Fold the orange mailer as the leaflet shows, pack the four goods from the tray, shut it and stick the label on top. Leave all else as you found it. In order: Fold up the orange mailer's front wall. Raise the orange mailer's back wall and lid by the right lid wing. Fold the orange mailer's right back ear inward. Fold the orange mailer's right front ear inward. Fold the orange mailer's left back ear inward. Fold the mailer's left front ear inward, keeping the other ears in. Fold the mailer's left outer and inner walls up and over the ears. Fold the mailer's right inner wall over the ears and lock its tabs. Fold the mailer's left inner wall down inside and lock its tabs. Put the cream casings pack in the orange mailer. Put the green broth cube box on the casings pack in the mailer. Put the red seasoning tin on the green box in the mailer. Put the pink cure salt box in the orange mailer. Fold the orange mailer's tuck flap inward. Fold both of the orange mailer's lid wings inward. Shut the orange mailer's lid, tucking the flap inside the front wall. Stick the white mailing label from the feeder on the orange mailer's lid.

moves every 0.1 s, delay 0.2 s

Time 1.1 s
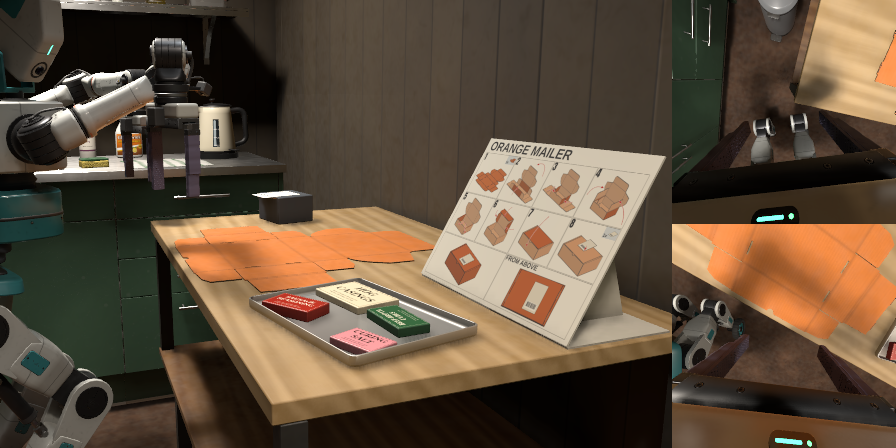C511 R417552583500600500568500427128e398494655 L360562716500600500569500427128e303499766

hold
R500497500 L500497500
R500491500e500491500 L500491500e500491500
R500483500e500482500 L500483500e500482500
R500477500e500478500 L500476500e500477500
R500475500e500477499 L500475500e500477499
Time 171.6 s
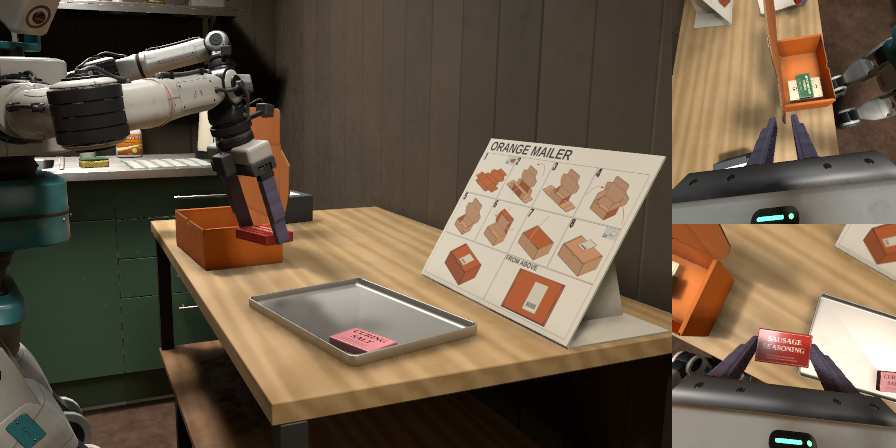C511 R464564545524595520565500424094e429508462 L434532666520588457411498455027e349491683

R479500551501506500500
R481500552501505500500
R483501552501505500500
R483501552501506500500e521494561
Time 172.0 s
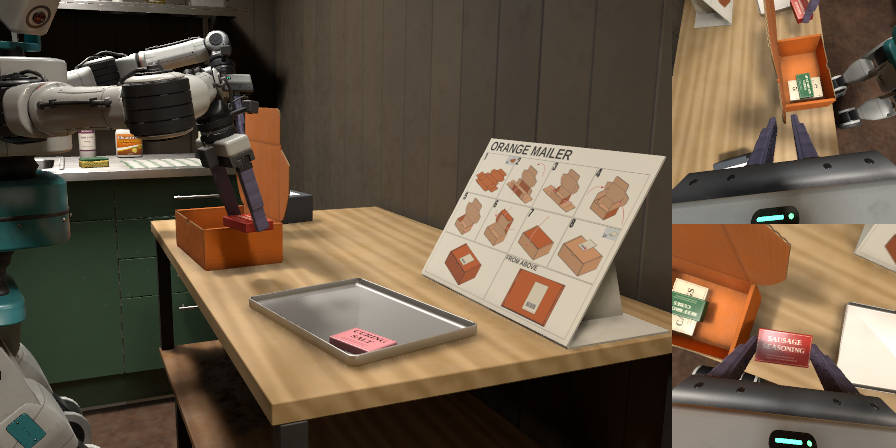C511 R455564567526595517557499418094e445506485 L434532666520588457411498455027e349491683

R483501552501506500500e515492562
R483501552501505500500
R480502551501505500500
R478504550501504500500
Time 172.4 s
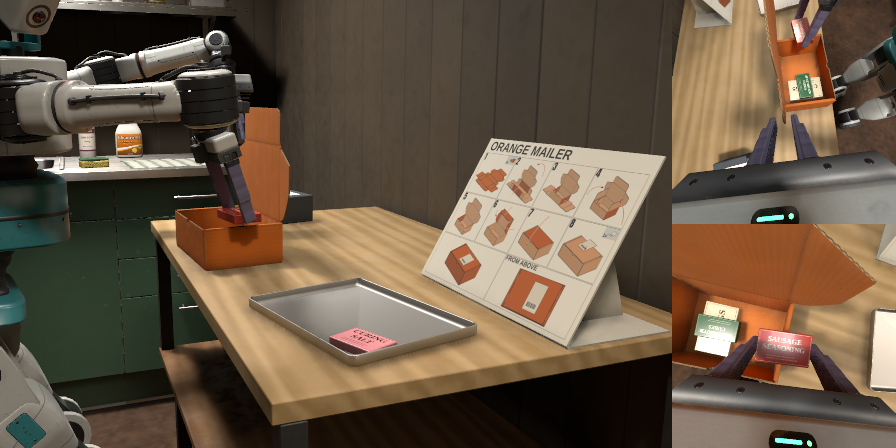C511 R448564590527595515549499413094e452504512 L434532666520588457411498455027e349491683

R478511547501502500500
R479521544
R481531539e490514542
R483535533e489514535
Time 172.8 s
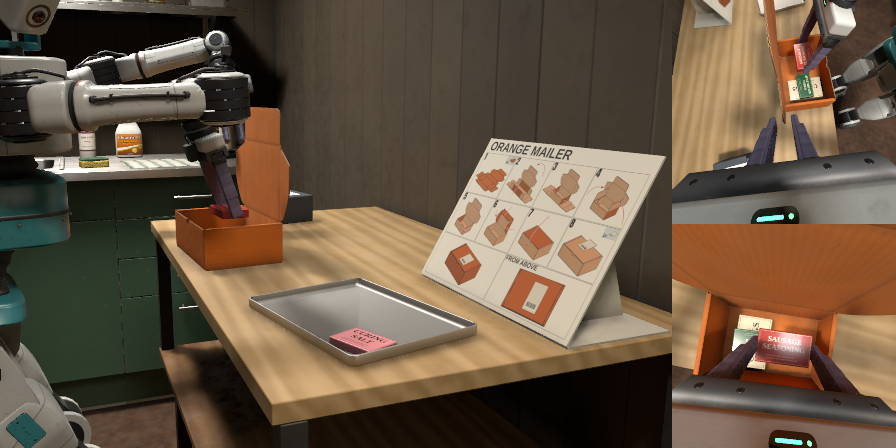C511 R438568611528595513545500410094e450507537 L434532666520588457411498455027e349491683

R490528519e493514519
R497518506e498512504
R501508500e500506499
R501504498500500500500e500500500
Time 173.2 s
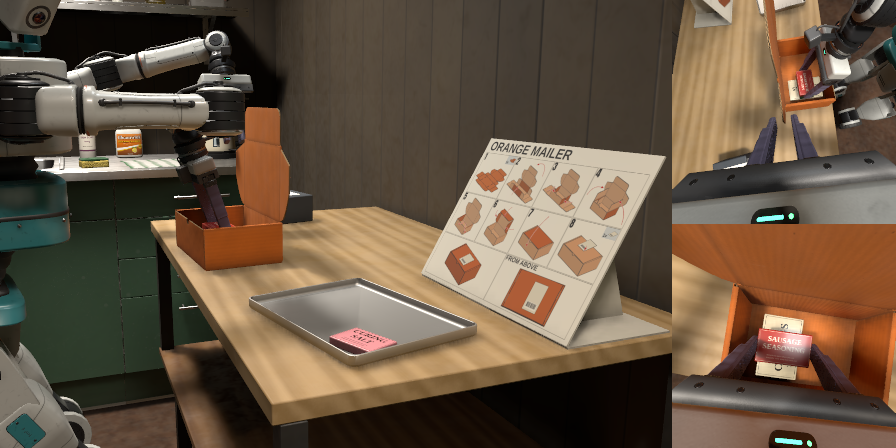C511 R432581623528595514545500411094e447512547 L434532667520588457411498455027e349491683

Re500500500
hold
R501503499500500500513
hold
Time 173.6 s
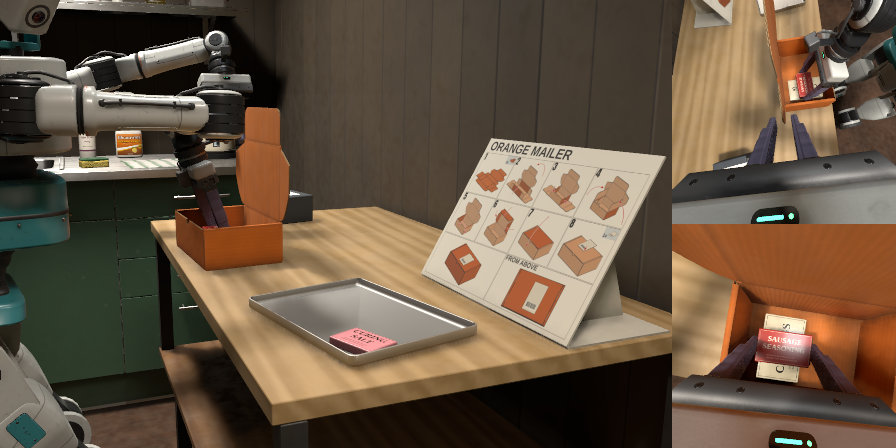C511 R432581623528595514545500411094e447512547 L434532666520588457411498455027e349491683

hold
R501503498
R502499497
R505482489
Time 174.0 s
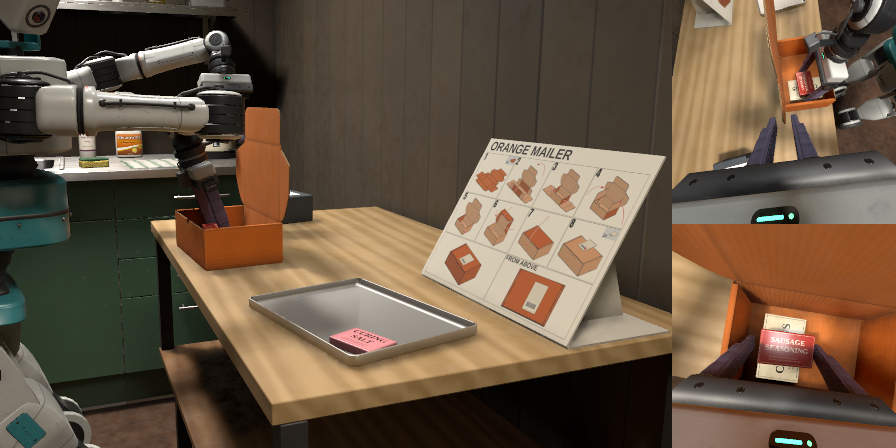C511 R432582623528595514545500411107e447512547 L434532666520588457411498455027e349491683

R510465480
R515462470
R519469462499501500494
R522481457499503500500e508488454
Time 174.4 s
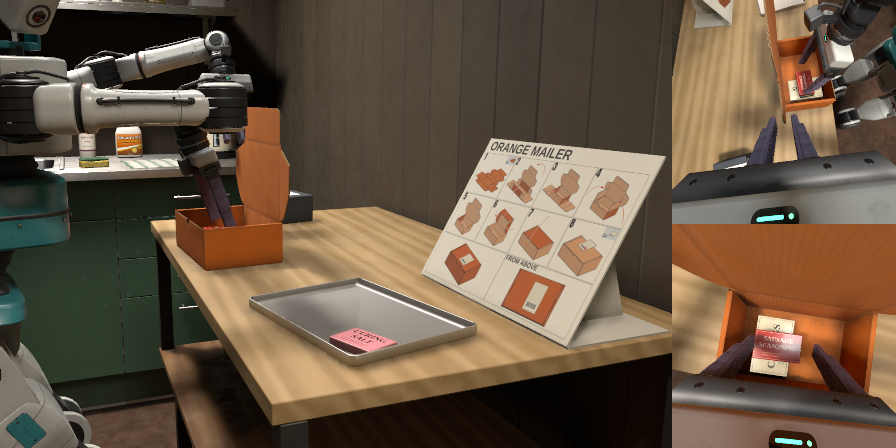C511 R436570615528595515545500411107e450507537 L434532666520588457411498455027e349491683

R523490454499505501486
R523496451499508501500
R523498451500510500491
R523499451500511500500
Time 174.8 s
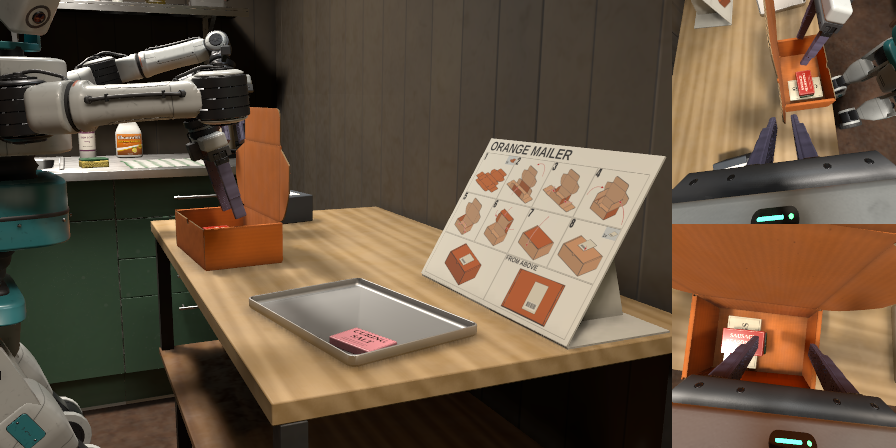C511 R446564595529595512538500408093e453504516 L434532666520588457411498455027e349491683

R523499451499511500491
R523500452499511500500e489499455
R523500452499511500492
R523499451499511500500
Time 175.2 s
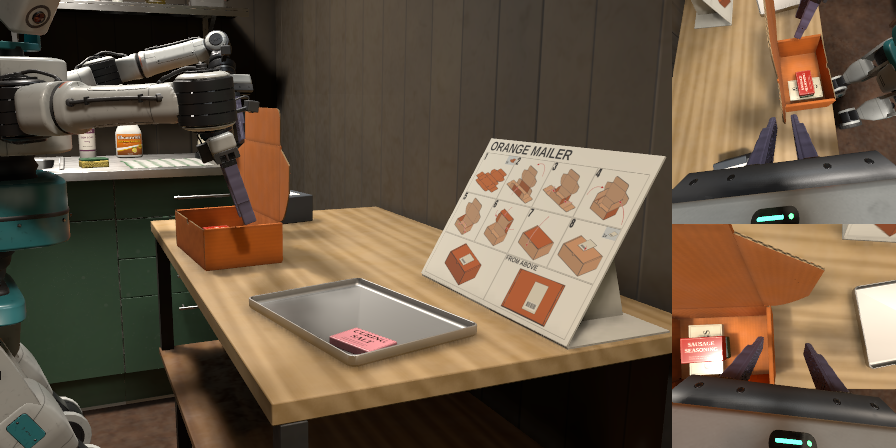C511 R456564574530595508523501403075e449505495 L435532666520588457411498455027e349491683

R523500451499511500500
R523500452499512500500
R524501452499513500500
R524501452500514500500
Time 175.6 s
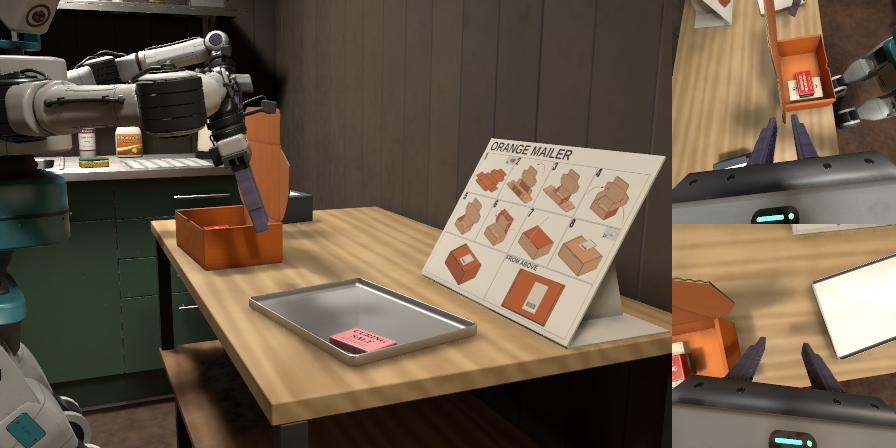C511 R466564553531595502506500400067e441506476 L434532666520588457411498455027e349491683

R524502452500515500497
R524502452499516499500
R525503453499515499500
R524505453499515500500
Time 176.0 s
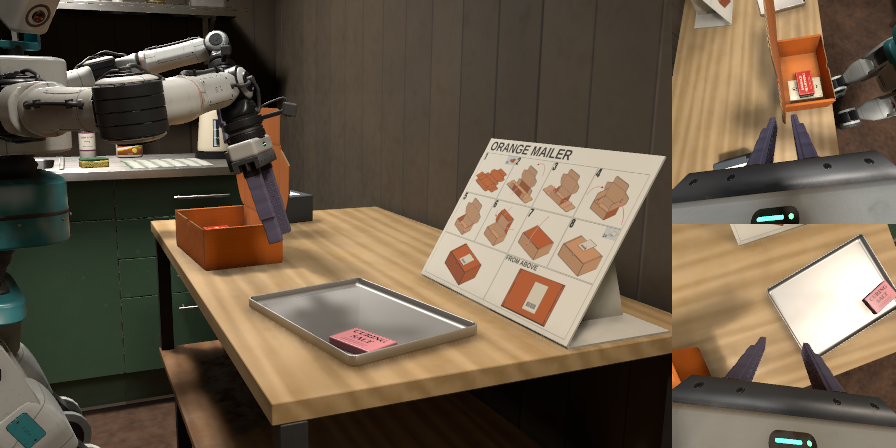C511 R477565532531595495483501401064e431508464 L434532666520588457411498455027e349491683

R524505452500515500500
R524505452500515500500
R525506453500515499500
R525507453499515499500
